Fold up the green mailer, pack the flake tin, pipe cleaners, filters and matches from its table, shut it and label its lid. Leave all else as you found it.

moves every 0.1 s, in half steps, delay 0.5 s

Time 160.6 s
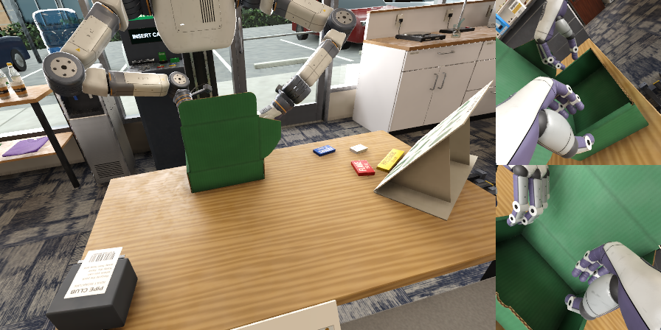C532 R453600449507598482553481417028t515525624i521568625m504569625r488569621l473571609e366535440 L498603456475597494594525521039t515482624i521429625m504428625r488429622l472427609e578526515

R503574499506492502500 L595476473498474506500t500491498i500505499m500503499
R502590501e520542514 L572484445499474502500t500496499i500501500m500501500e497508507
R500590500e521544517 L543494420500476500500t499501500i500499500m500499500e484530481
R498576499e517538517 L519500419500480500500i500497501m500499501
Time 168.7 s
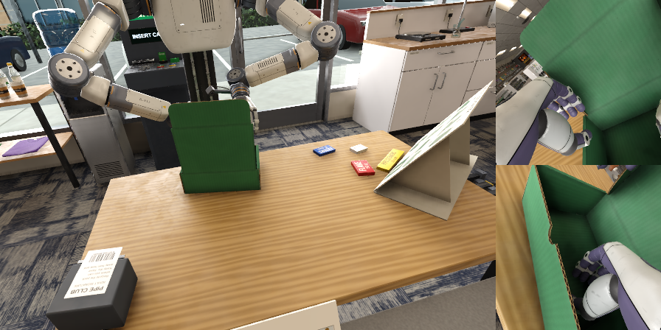C532 R455627449502600499575498433029t514525624i521569625m504569626r488569621l473571609e369535439 L486593442506591460488541590029t515475624i521431626m504431626r488430622l472429609e560535491

Rt504494502 L488492590510500502500e499554590
L485464559508500501500e489546575
Rt505493502 L484432519506500500500e479540552
Rt505492502 L485412494504500501500e468536532
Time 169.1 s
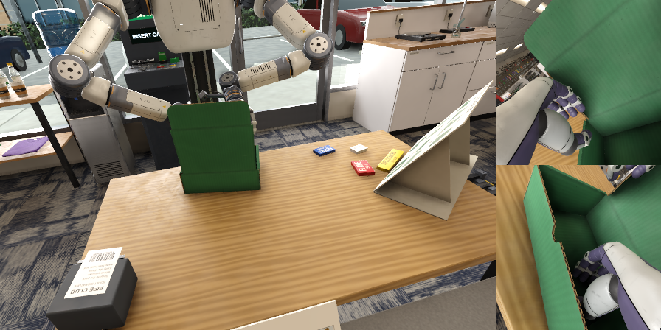C532 R454627450503600497574496433025t513529623i521569625m504569626r488569621l473571609e369536440 L484594440510590458479543588029t515475624i521431626m504431626r488430622l472429609e555543495

Rt506492502 L489404485504500501500e459536522
Rt506491502 L496402477e448536512
R495524502 L501404470e442536500
Rt506491502 L506404464e431534490
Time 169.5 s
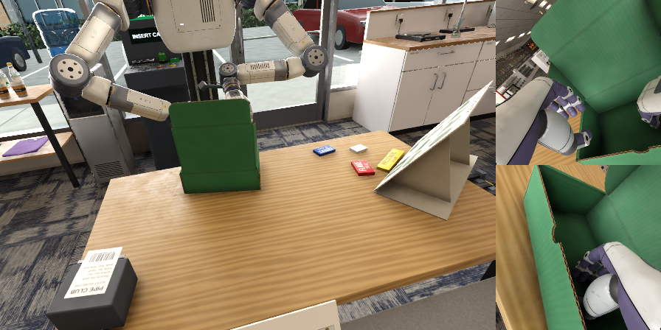C532 R454627450502600497574497433026t513528624i521569625m504569626r488569621l473571609e369536440 L482590457509593464479537590029t515475624i521431626m504431625r488430622l472429609e555553511

L508408458e419530481
Rt506490502 L512412449e414524468
L513422441e433504445
L518450423e468486440
